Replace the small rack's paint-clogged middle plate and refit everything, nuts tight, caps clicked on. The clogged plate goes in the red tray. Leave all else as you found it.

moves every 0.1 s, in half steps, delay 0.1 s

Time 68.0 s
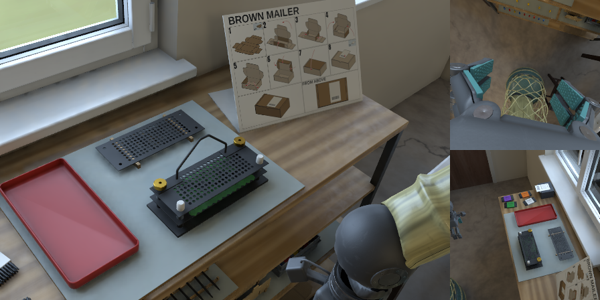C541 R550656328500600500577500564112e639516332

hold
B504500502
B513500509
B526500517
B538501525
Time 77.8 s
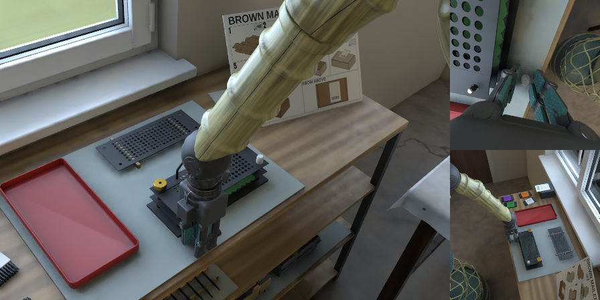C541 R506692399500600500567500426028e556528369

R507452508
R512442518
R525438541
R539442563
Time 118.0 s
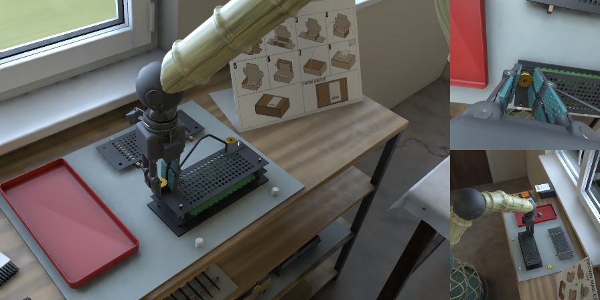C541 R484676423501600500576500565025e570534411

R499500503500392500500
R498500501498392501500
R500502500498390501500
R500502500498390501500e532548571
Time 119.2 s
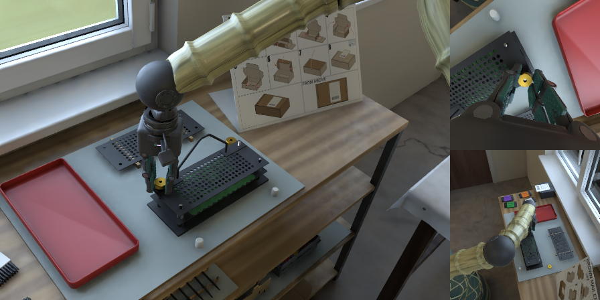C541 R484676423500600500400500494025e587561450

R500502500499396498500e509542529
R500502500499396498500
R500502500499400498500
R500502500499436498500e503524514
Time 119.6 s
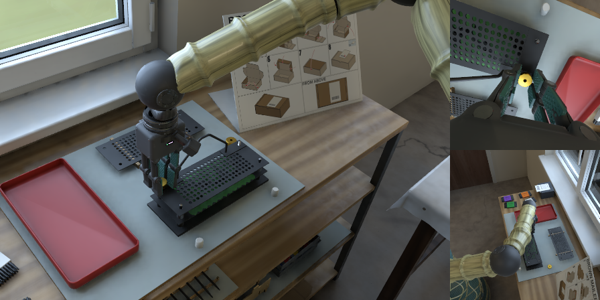C541 R484676423500600500434500425025e590570457

R500502500500476500500
hold
hold
R500500500500500500500
hold
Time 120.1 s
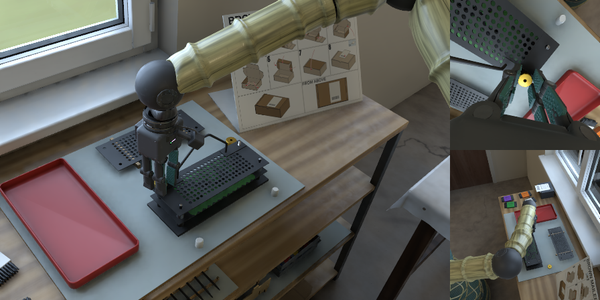C541 R484676423500600500451500413025e590573459

hold
hold
R500500500500544500510
R502502499500588500500e492472481
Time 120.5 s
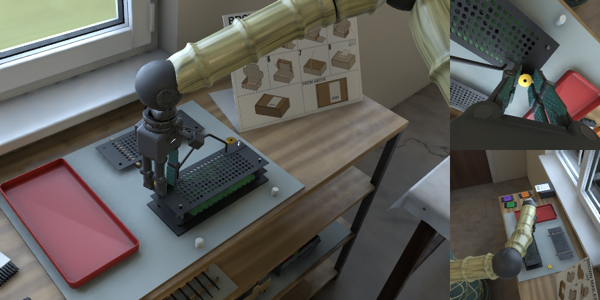C541 R484676423500600500448500415025e590573459

R502502499500604500500
R501500497500604500500e490464473
R500498500502606499500
R501500497502608499500e487460468
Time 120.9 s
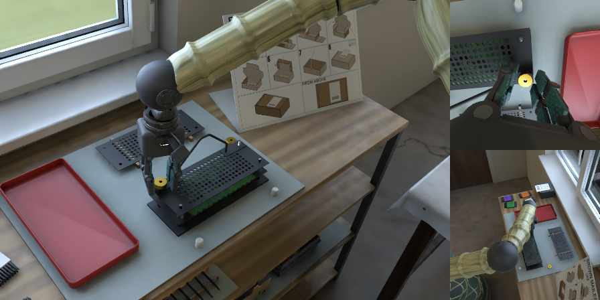C541 R484676424500600500403500476035e589566454

R501498497500610500500
R502500499500610500500
R500498500500610500500e482454458
R499498498500610500500
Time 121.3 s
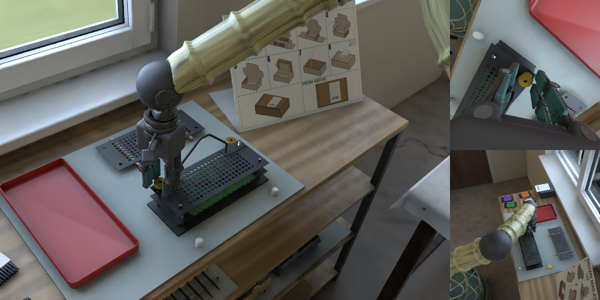C541 R484676423500600500417500555035e585557446

R499500498500610500500e479456450
R500498500502610499500
R500498500502610499500e475456441
R501498497500608500500
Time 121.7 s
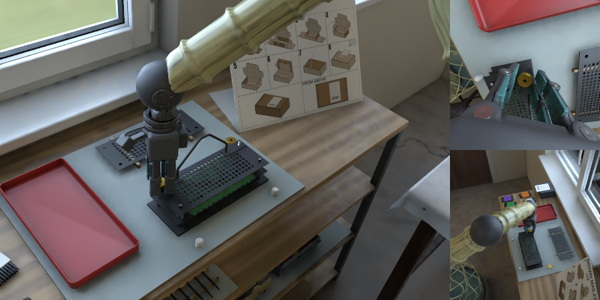C541 R484676424500600500486500599035e581547435

R501500497500608500500
R500500500500610500500
R499498498500610500500e467466427
R499498498500610500500
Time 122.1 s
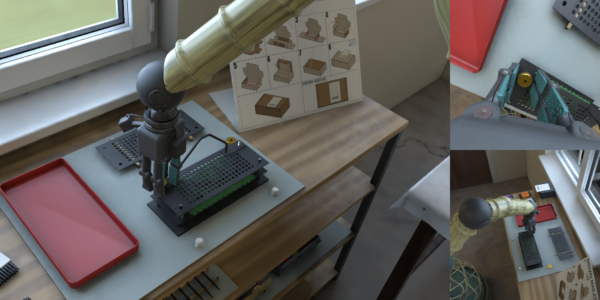C541 R484676423500600500564500577035e574538420

R502500499500610500500e465474423
R501498497502608499500
R499498498500608500500
R499500498500610500500e463488424
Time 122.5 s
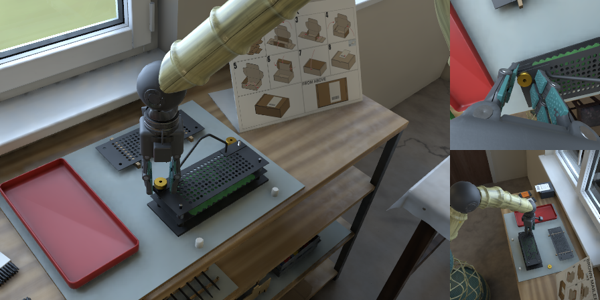C541 R484676423500600500600500505035e567532403

R500500500500608500500
R500500500499606498500
R499498498500576500500
R499500498500532500500
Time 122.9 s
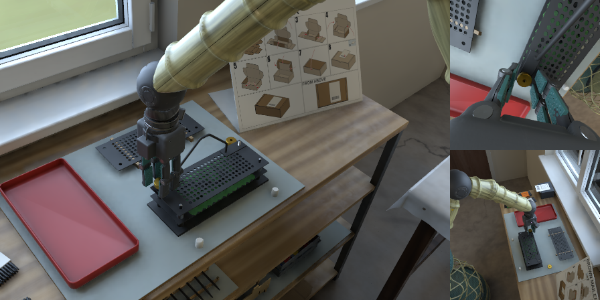C541 R484676423500600500573500432035e558530386

R503500501
hold
R500500500500498500479
R499500498502466499500
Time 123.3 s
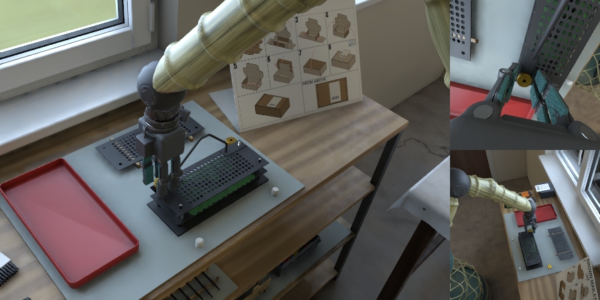C541 R484676423500600500568500427035e557530383

R500500500502422499500e530500559
R502500499500396500500
R502500499498390501500
R500500500498390501500
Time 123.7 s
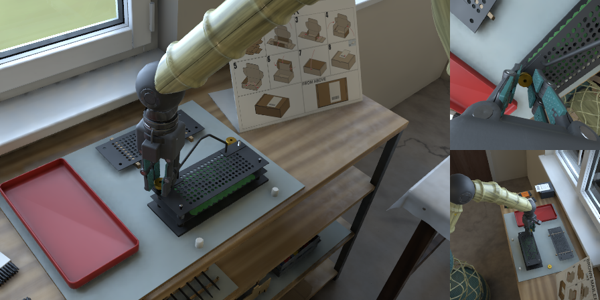C541 R484676423500600501597500477025e562530392

R500500500498388501500
R500500500498390501500e542524589
R500500500499390498500
R500500500499390498500e538534586
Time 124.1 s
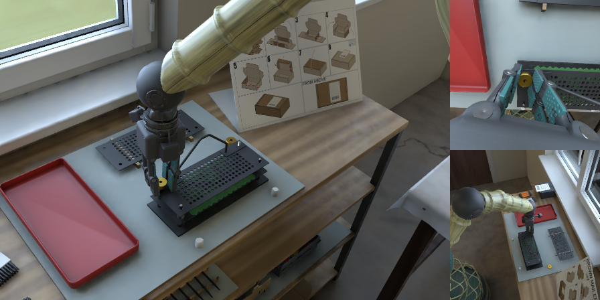C541 R484676423500600501582500557024e570534410

R500500500497390499500
R500500500497392499500
R500500500498392501500
R500500500498390501500e532548571
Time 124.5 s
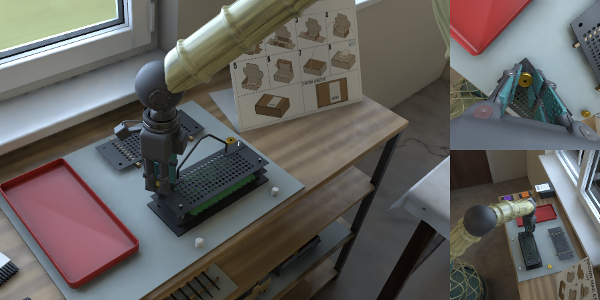C541 R484676423500600501513499599024e577541426

R500500500498390501500
R500500500498390501500e527552563
R500500500497390499500
R500502500497390499500
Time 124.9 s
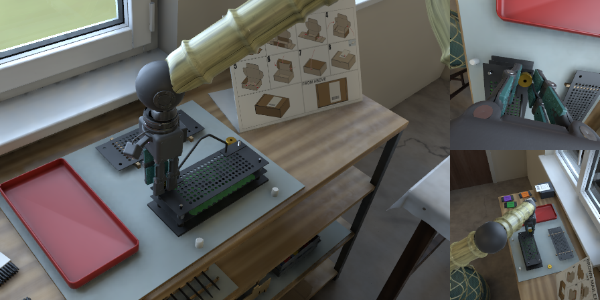C541 R484676423500600501435499576024e583551440

R500502500497392499500e520550549
R500502500497390499500
R500502500497390499500e515548540
R500502500499392498500
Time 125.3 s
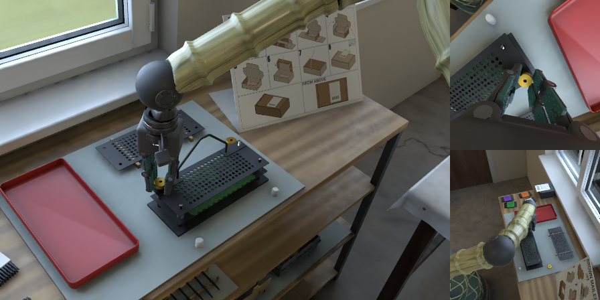C541 R484676423500600500400500503024e587561450

R500502500499394498500e510542531
R500502500499396498500
R500502500499396498500e506538524
R500502500499418498500
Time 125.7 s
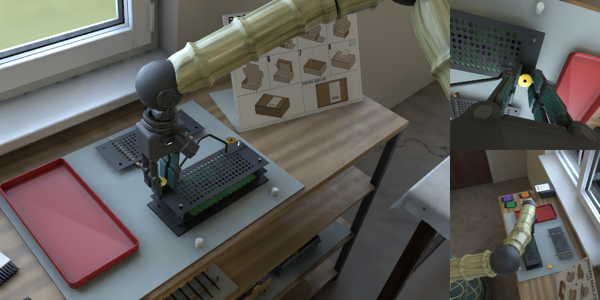C541 R484676423500600500429500430024e590570457

R500502500499460498500
hold
hold
R500502500500546500511
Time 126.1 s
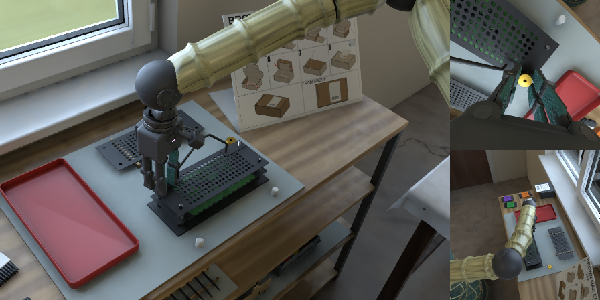C541 R484676423500600500451500413024e590574459

R500502500500590500500e492472481
R501500497500604500500
R501498497500606500500e490464473
R501498497502608499500
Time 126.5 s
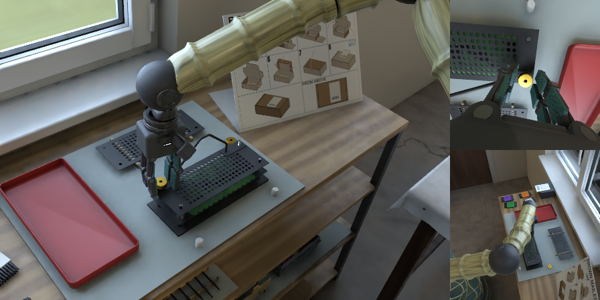C541 R484676423500600500409500458035e589569456

R501500497500608500500e486460469
R499498498500610500500
R500498500500610500500e484458463
R500498500500610500500
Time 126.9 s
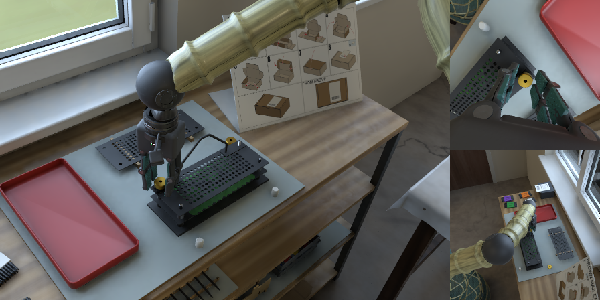C541 R484676423500600500408500539036e587560449

R499500498500610500500e481456453
R499498498502610499500
R502498499502610499500e478454446
R502498499500610500500
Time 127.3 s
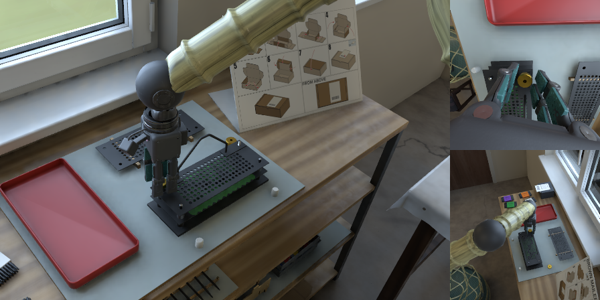C541 R484676423500600500467500594035e582550438

R500500500500610500500
R499498498500608500500e470458432
R499498498500608500500
R500500500500608500500e468466429
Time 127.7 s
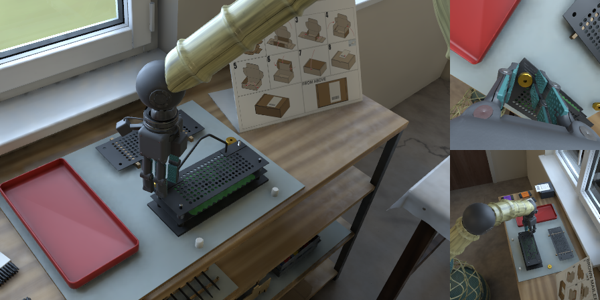C541 R484676423500600500548500588035e577540425

R500500500500610500500
R501500497502610499500e464472422
R501498497502608499500
R499498498500608500500
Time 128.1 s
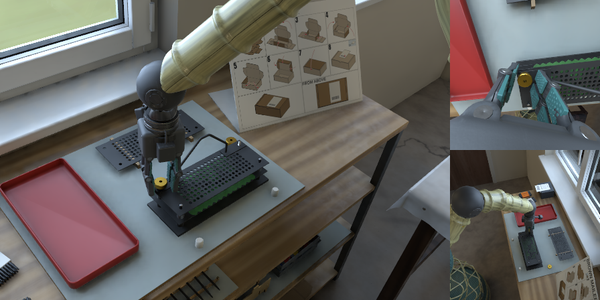C541 R484676423500600500597500523035e569533408

R500500500500610500500
R500500500500608500500e463492424
R499498498500604500500
R500498500500572500500
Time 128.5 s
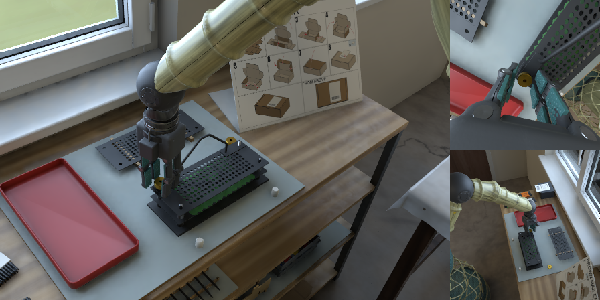C541 R484676423500600500583500444035e561530391

R499500498500528500500
hold
hold
R502500499500454500479
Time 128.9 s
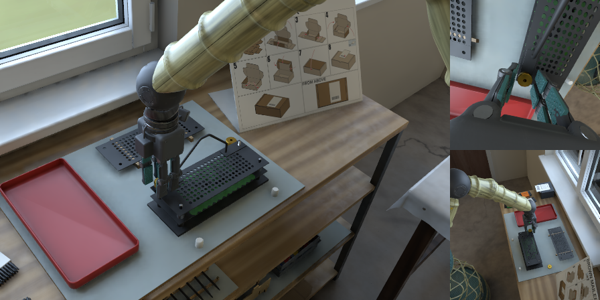C541 R484676423500600500568500427035e557530384

R502500499500408500500e534502570
R501500502500390500500
R501500502500390500500e540512583
R500500500500390500500
